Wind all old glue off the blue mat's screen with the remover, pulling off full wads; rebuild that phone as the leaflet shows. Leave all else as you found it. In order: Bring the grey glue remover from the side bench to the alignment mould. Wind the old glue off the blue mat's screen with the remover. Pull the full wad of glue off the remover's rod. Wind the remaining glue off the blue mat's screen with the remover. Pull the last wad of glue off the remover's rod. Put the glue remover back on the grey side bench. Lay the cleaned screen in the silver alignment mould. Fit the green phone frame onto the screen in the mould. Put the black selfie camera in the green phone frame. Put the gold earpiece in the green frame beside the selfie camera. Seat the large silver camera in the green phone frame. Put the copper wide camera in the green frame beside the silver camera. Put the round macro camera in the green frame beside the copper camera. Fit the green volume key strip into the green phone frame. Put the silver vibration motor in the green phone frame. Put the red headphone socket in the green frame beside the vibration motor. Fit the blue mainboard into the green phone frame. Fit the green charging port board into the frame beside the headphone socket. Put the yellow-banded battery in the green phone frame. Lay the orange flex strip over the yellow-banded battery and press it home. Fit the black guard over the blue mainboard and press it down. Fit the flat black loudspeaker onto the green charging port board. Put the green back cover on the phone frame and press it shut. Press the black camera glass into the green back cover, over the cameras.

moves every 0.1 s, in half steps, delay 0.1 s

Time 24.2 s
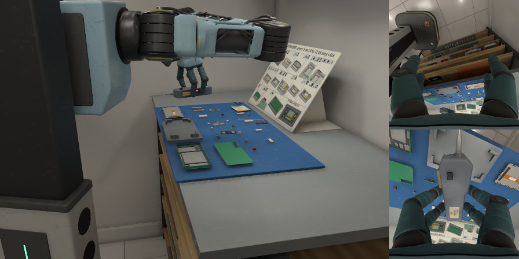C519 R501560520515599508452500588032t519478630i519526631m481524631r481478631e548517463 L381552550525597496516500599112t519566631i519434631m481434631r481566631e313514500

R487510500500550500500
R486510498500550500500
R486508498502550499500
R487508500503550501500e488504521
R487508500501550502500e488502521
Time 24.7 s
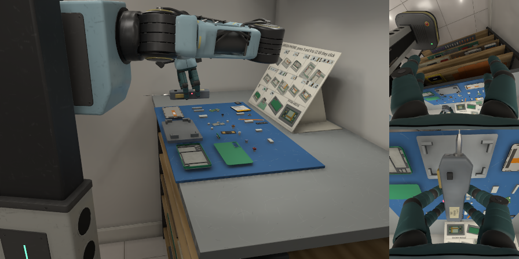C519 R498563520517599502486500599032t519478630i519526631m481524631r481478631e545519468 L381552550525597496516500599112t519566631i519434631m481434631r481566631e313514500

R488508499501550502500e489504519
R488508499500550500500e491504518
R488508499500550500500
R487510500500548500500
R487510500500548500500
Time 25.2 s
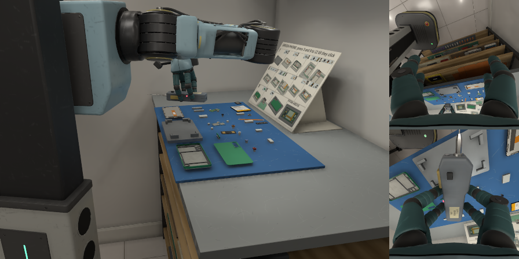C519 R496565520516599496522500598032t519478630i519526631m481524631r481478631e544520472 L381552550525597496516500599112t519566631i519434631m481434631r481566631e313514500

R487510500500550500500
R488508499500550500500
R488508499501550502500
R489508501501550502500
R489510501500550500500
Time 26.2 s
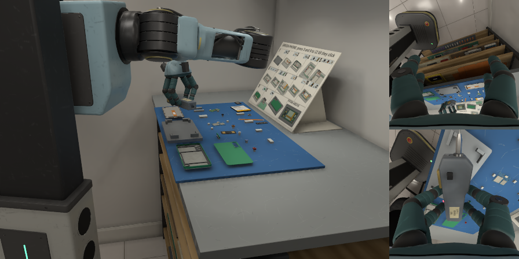C519 R491569521510599486580501560032t519478630i519526631m481524631r481478631e540524476 L381552550525597496516500599112t519566631i519434631m481434631r481566631e313514500

R488522499501548502500e498506501
R488528499501546502500
R490536498501542502500
R493546499500532500500
R495550498500520500500
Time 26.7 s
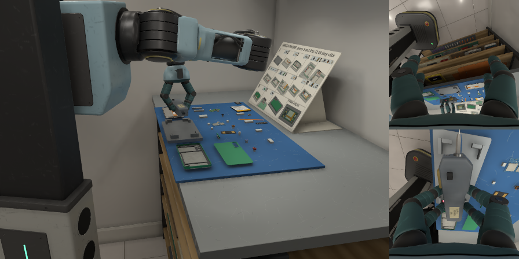C519 R488575521504599484596501530032t519478630i519526631m481524631r481478631e540526476 L381552550525597496516500599112t519566631i519434631m481434631r481566631e313514500

R498538496
hold
hold
hold
hold
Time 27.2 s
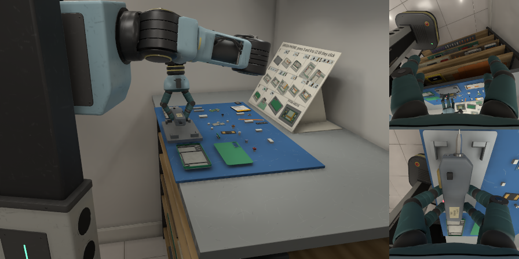C519 R488582521503599483598501521032t519478630i519526631m481524631r481478631e540528475 L381552550525597496516500599112t519566631i519434631m481434631r481566631e313514500

R500512500500502500500
R500526500
R500536500
R502534499
R501528497t500520493i500466485
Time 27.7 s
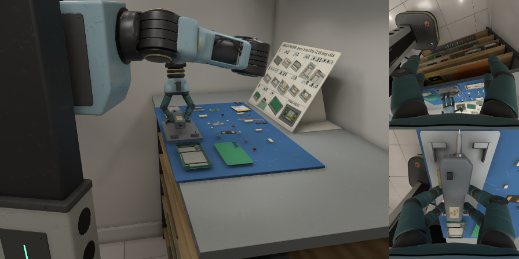C519 R488585522503599483598501520032t519478630i519526631m481524631r481478631e539530475 L381552550525597496516500599112t519566631i519434631m481434631r481566631e313514500

R501522497502500499500
hold
hold
hold
Rt500515495i500474490m500474489r500524491
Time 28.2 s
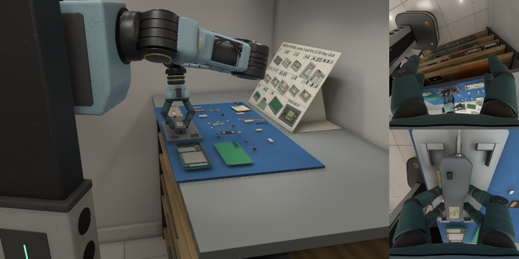C519 R488589521503599483598500520032t519478631i519526631m481524631r481478631e539531475 L381552550525597496516500599112t519566631i519434631m481434631r481566631e313514500

Rt500505499i500491498m500491498r500508498
Rt500499500i500501500m500501500r500499500
Rt500497500i500503500m500503500r500497500
Rt500495500i500505500m500505500r500495500
Rt500483500i500516500m500516500r500483500
Rt500485500i500516500r500485500
Ri500515499m500510500
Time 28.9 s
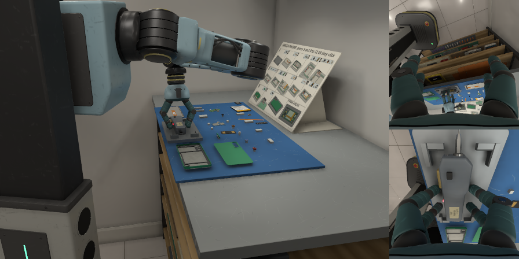C519 R488589521503599484598500520055t519465631i519536631m481534631r481466631e539531475 L381552550525597496516500599112t519566631i519434631m481434631r481566631e313514500

Rt500497500i500505500r500496500
R499500498i500498500
hold
Ri500496500
Ri500498500
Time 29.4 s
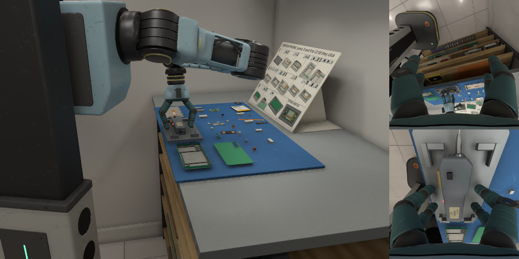C519 R488590521503599484598500520067t519459631i519542631m481540631r481460631e539531475 L381552550525597496516500599112t519566631i519434631m481434631r481566631e313514500

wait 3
R502496499
R501482497
R501464497
R501444497
R499428498
R499416498
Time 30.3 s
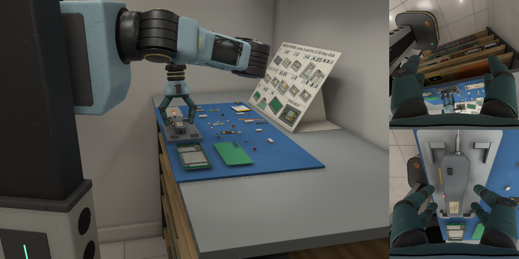C519 R488585521503599484598500520066t519459631i519541631m481540631r481460631e539530475 L381552550525597496516500599112t519566631i519434631m481434631r481566631e313514500

R499412498e502466510
R499420498
R499436498
R500460496
hold
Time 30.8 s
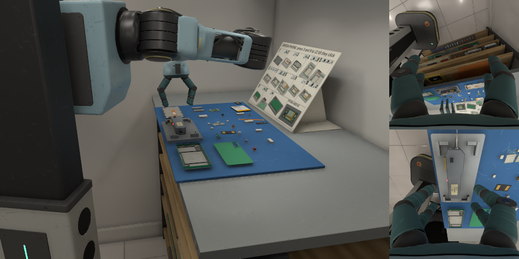C519 R488569521503599484598500520066t519459631i519541631m481540631r481460631e540524477 L381552550525597496516500599112t519566631i519434631m481434631r481566631e313514500

hold
hold
hold
R500500500500492500500
R500500500500482500500e498490505
R498500501500470500500
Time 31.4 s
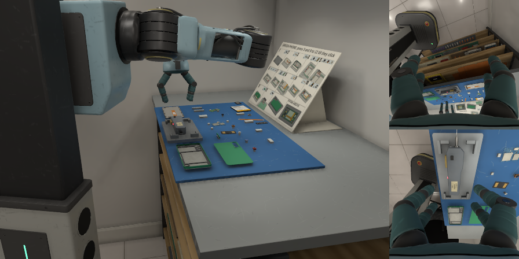C519 R488567521503599484598500521066t519459631i519541631m481540631r481460631e540523477 L381552550525597496516500599112t519566631i519434631m481434631r481566631e313514500

R498502501500462500500e499482507
R498502501500456500500
R500502500500452500500
R500502500500450500500 L501498497
R500502500500450500500
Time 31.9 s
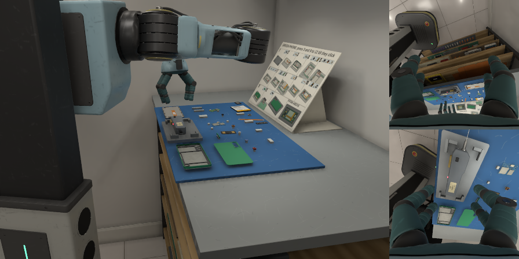C519 R487567522507599485589500545066t519459631i519541631m481540631r481460631e539521478 L381552550525597496516500599112t519566631i519434631m481434631r481566631e313514500

R500502500500450500500
R498502501500450500500
R498502501500448500500
R498502501500448500500
R500502500500450500500
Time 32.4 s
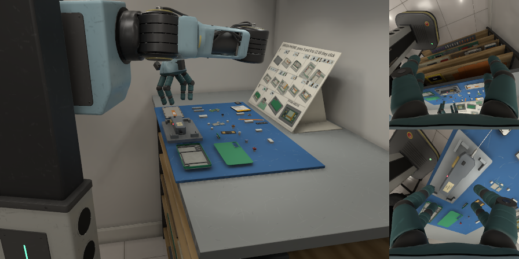C519 R487568523512599488567500574066t519459631i519541631m481540631r481460631e539521479 L381552550525597496516500599112t519566631i519434631m481434631r481566631e313514500

R500502500500450500500
R500502500500450500500
R500502500500450500500
R500502500500450500500
R500502500500450500500
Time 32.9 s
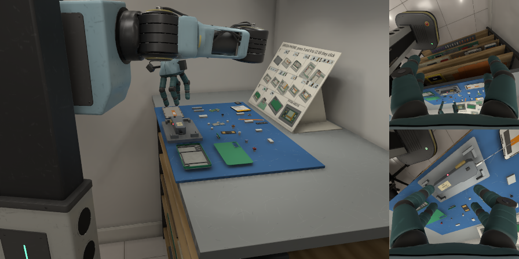C519 R487568523516599493537500593066t519459631i519541631m481540631r481460631e539521479 L381552550525597496516500599112t519566631i519434631m481434631r481566631e313514500

R498502501503450501500
R498502501503450501500e503492496
R498502501500450500500
R500500500500450500500
R500502500500450500500
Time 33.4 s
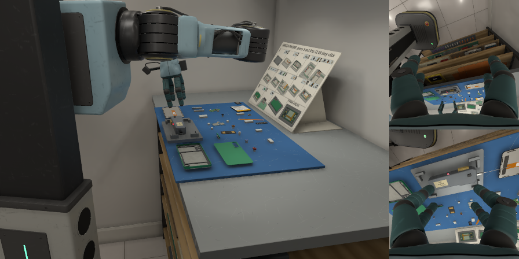C519 R487569524517599500502500600066t519459631i519541631m481540631r481460631e539520479 L381552550525597496516500599112t519566631i519434631m481434631r481566631e313514500

R500502500500450500500
R502502499500450500500
R500502500500450500500
R500502500500450500500
R500502500500450500500
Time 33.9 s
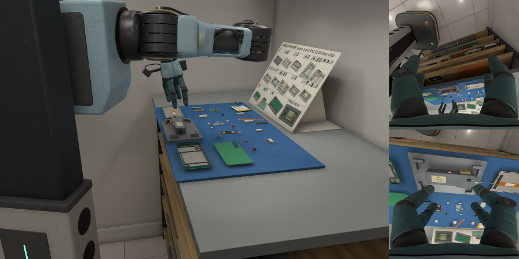C519 R487569524516599506467500594066t519459631i519541631m481540631r481460631e540520477 L381552550525597496516500599112t519566631i519434631m481434631r481566631e313514500

R501502502500450500500
R500502500502448499500
R500502500502450499500
R500502500500450500500
R501502502500450500500
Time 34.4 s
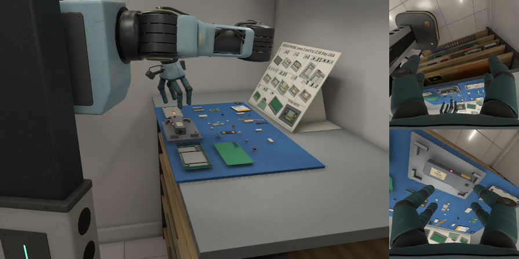C519 R487570525513598511435500576066t519459631i519541631m481540631r481460631e542520474 L381552550525597496516500599112t519566631i519434631m481434631r481566631e313514500

R501502502500450500500
R500502500500450500500
R500502500500450500500
R500502500500450500500
R500504500500450500500
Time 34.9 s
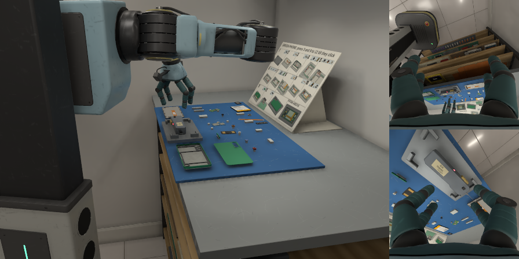C519 R487571526509599515413500549066t519459631i519541631m481540631r481460631e543519472 L381552550525597496516500599112t519566631i519434631m481434631r481566631e313514500

R501504502500450500500
R501506502500450500500
R501506502501450502500
R500508500501450502500
R500512500503452501500
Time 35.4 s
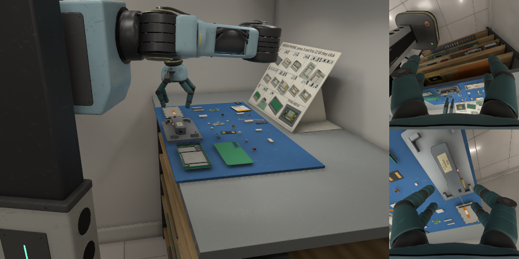C519 R487572526503599517401500515066t519459631i519541631m481540631r481460631e545520469 L381552550525597496516500599112t519566631i519434631m481434631r481566631e313514500

R500514500502454499500
R500520500502464499500
R502524499500474500500
R502520499500484500500
hold
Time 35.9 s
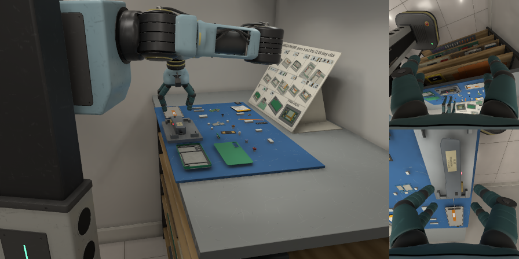C519 R487575527497598517401500486066t519459631i519541631m481540631r481460631e546520467 L381552550525597496516500599112t519566631i519434631m481434631r481566631e313514500

hold
hold
hold
R499514498
R499532498
R499550498
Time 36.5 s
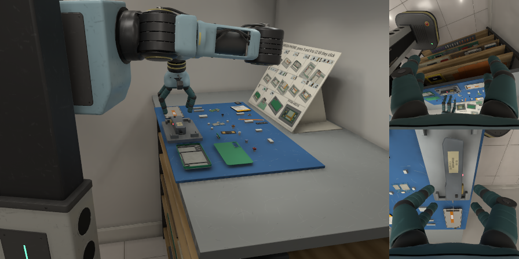C519 R487577527497598517402500482066t519459631i519541631m481540631r481460631e546521467 L381552550525597496516500599112t519566631i519434631m481434631r481566631e313514500

R501558497
R501554497
R500546496
R499528498
hold
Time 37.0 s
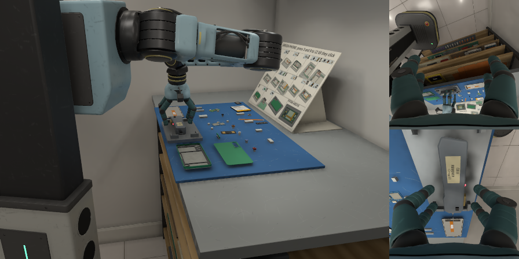C519 R487588527497598517402500482066t519459631i519541631m481540631r481460631e545525467 L381552550525597496516500599112t519566631i519434631m481434631r481566631e313514500

hold
hold
hold
Rt500505500i500495500m500495500r500505500
hold
Rt500505500i500495500m500495500r500505500
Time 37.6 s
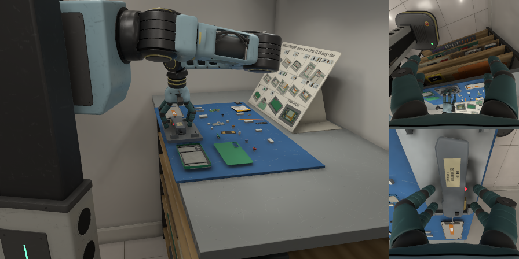C519 R487589527497598517402500482061t519461631i519539631m481539631r481462631e545525467 L381552550525597496516500599112t519566631i519434631m481434631r481566631e313514500

Rt500505500i500495500m500495500r500505500
Rt500505500i500495500m500495500r500505500
Rt500505500i500495500m500495500r500505500
Rt500505500i500495500m500495500r500505500
Rt500505500i500495500m500495500r500505500
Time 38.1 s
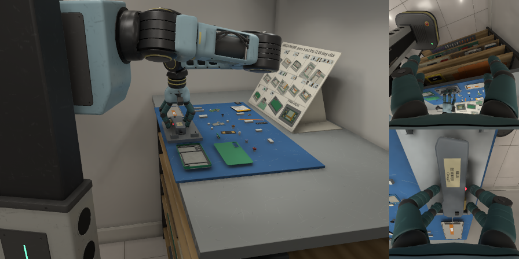C519 R487589527497598517402500482047t519469631i519532631m481532631r481468631e545525467 L381552550525597496516500599112t519566631i519434631m481434631r481566631e313514500

Rt500505500i500495500m500495500r500505500
Rt500505500i500495500m500499500r500505500
Rt500499500i500495500r500500499
Rt500499500i500495500r500499500
Rt500502499i500499499m500497499r500502499
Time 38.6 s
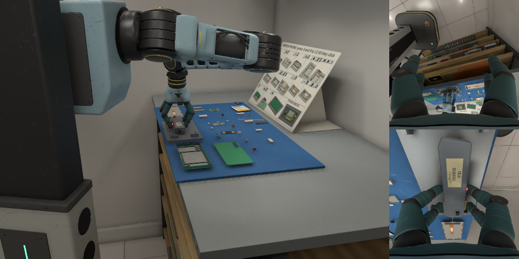C519 R487589527497598517402500482037t519473631i519526631m481530632r481472631e545525467 L381552550525597496516500599112t519566631i519434631m481434631r481566631e313514500

Rt500511497i500487496m500485496r500516496
Rt500519494i500476491m500473491r500528491
Rt500522492i500467485m500467487r500533486
Rm500469488r500531487
hold
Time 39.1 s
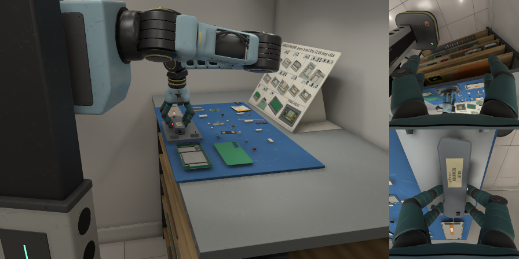C519 R487589527497598517402500482032t519476630i519524631m481527631r481475630e545525467 L381552550525597496516500599112t519566631i519434631m481434631r481566631e313514500

hold
hold
hold
hold
hold
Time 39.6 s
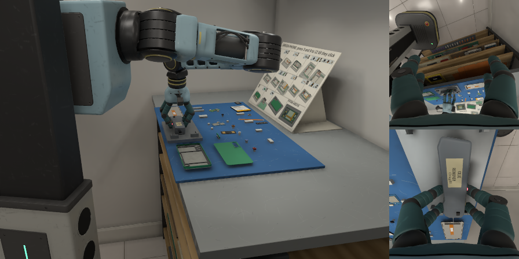C519 R487589527497598517402500482031t519476630i519524631m481527631r481475630e545525467 L381552550525597496516500599112t519566631i519434631m481434631r481566631e313514500

hold
R501488497
R501466497
R501442497e502476504
R499424498e505470502
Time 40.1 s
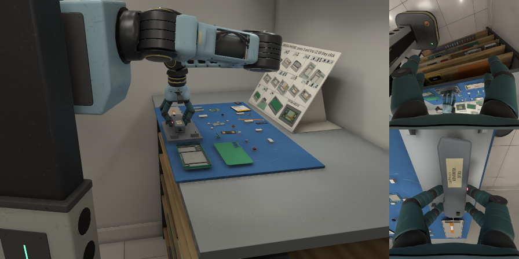C519 R487587527497598517402500482031t519476630i519524631m481527631r481475630e545525467 L381552550525597496516500599112t519566631i519434631m481434631r481566631e313514500

R498420496
R499426498
R499444498
R501466497
hold
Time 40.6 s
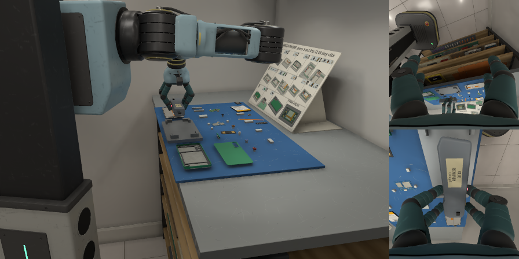C519 R487573527497598518402500482031t519476630i519524631m481527631r481475630e546520467 L381552550525597496516500599112t519566631i519434631m481434631r481566631e313514500

hold
R499498498
hold
hold
hold
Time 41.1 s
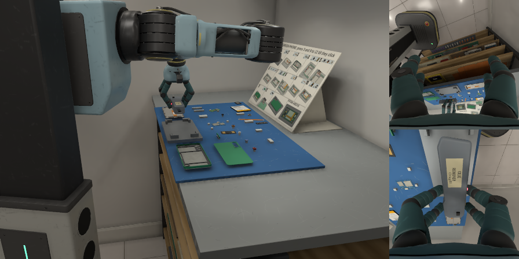C519 R487572527497598517402500482031t519476630i519524631m481527631r481475630e546519467 L381552550525597496516500599112t519566631i519434631m481434631r481566631e313514500

hold
hold
hold
hold
hold
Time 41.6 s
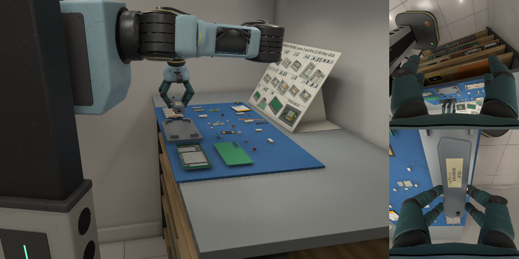C519 R487572527497598517402500482031t519476630i519524631m481527631r481475630e546519467 L381552550525597496516500599112t519566631i519434631m481434631r481566631e313514500

hold
hold
hold
hold
hold
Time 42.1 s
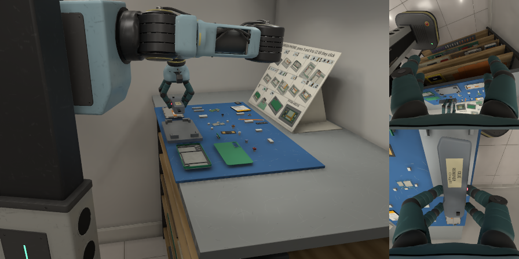C519 R487572527497598517402500482031t519476630i519524631m481527631r481475630e546519467 L381552550525597496516500599112t519566631i519434631m481434631r481566631e313514500

hold
hold
hold
hold
hold
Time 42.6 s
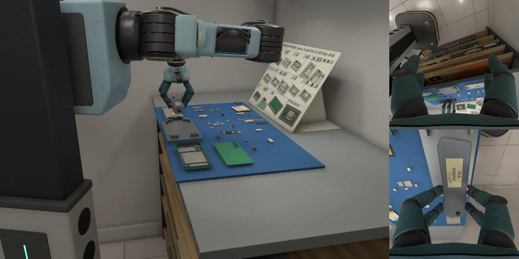C519 R487572527497598517402500482031t519476630i519524631m481527631r481475630e546519467 L381552550525597496516500599112t519566631i519434631m481434631r481566631e313514500

hold
hold
hold
hold
hold
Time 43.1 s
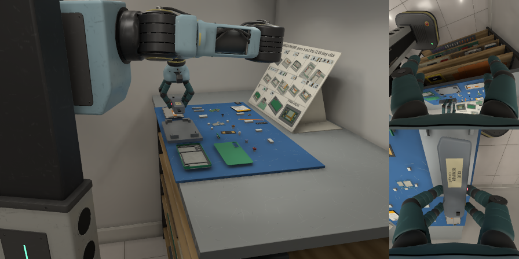C519 R487572527497598517402500482031t519476630i519524631m481527631r481475630e546519467 L381552550525597496516500599112t519566631i519434631m481434631r481566631e313514500

hold
hold
hold
hold
hold
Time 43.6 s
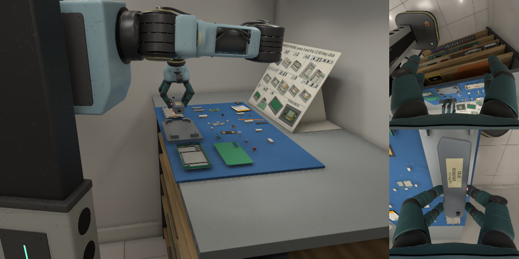C519 R487572527497598517402500482031t519476630i519524631m481527631r481475630e546519467 L381552550525597496516500599112t519566631i519434631m481434631r481566631e313514500

hold
hold
hold
hold
hold
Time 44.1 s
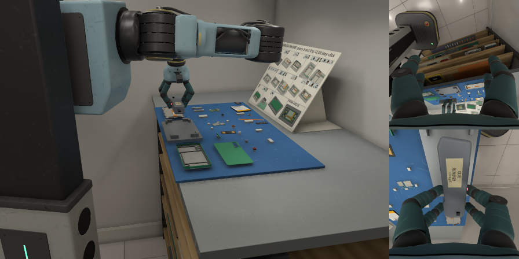C519 R487572527497598517402500482031t519476630i519524631m481527631r481475630e546519467 L381552550525597496516500599112t519566631i519434631m481434631r481566631e313514500

Rt500519494
hold
hold
hold
hold
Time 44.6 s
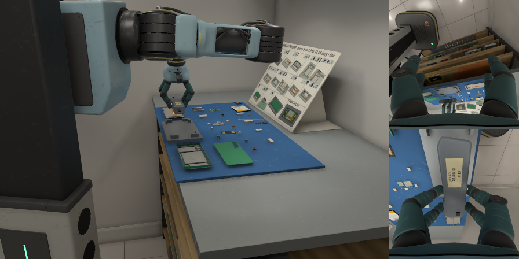C519 R487572527497598517402500482032t519476630i519524631m481526631r481475630e546519467 L381552550525597496516500599112t519566631i519434631m481434631r481566631e313514500

hold
hold
hold
hold
hold
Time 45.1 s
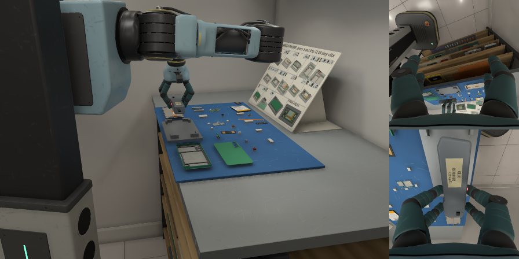C519 R487572527497598517402500482032t519476630i519524631m481526631r481475630e546519467 L381552550525597496516500599112t519566631i519434631m481434631r481566631e313514500

hold
hold
hold
hold
hold
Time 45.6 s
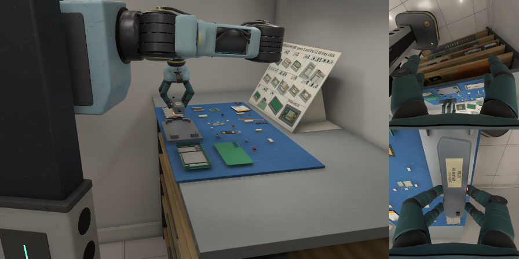C519 R487572527497598517402500482032t519476630i519524631m481526631r481475630e546519467 L381552550525597496516500599112t519566631i519434631m481434631r481566631e313514500

hold
hold
hold
hold
hold
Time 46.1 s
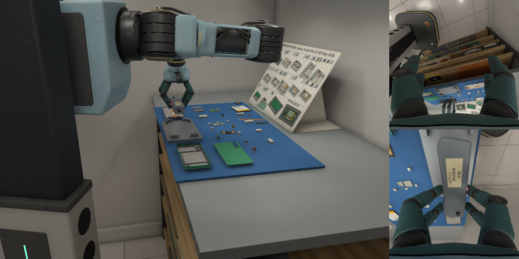C519 R487572527497598517402500482032t519476630i519524631m481526631r481475630e546519467 L381552550525597496516500599112t519566631i519434631m481434631r481566631e313514500

hold
hold
hold
hold
hold
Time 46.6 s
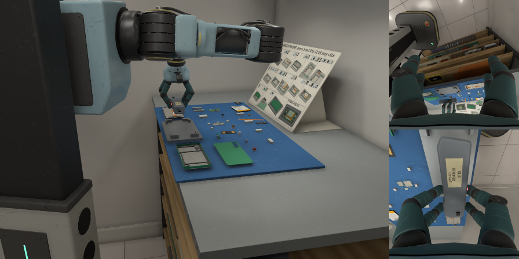C519 R487572527497598517402500482032t519476630i519524631m481526631r481475630e546519467 L381552550525597496516500599112t519566631i519434631m481434631r481566631e313514500

B501501498
B507504488
B517510471
B527517453
B534521441
